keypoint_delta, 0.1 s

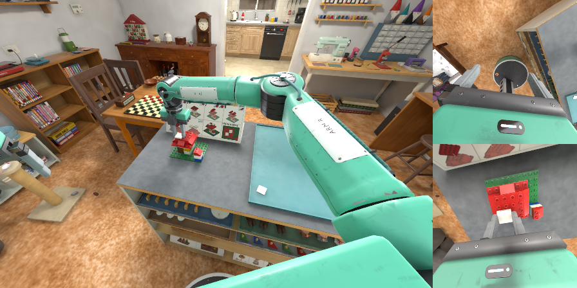R -164 444 541, 0 100 0, 97 0 -24, 31. L -448 296 187, 0 100 -1, 81 0 58, 110. Base. Camera 560, 0 68 73, 100 0 0

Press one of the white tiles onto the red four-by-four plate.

R499498500530499493470499508 L500500500500499500500499500 B500500500
